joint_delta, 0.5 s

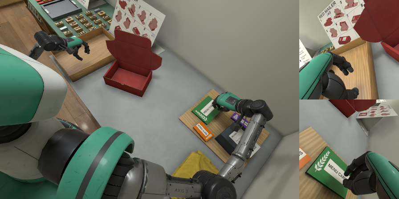R joints 29 65 -5 71 99 -77 -85, 517 -509 84, 26 -8 -96, 44 89 5, 0, tips 15 41 124, 21 61 125, 4 51 125, -12 55 122, -28 60 110. L joints 23 44 -7 125 34 -80 24, 520 254 133, 17 -1 -98, -98 9 -17, 37, tips 15 -21 125, 23 -73 126, 7 -73 125, -10 -40 67, -21 -39 60. Torso joints 228. Base. Camera 45 -303 734, 50 16 -85, 38 -93 4

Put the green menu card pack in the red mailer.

R555482463469485463514553t500470500i500522500m500531500r500525500l500525500 L500500500500500500500501t500500500i500500500m500500500r500500500l500500499 B500500500
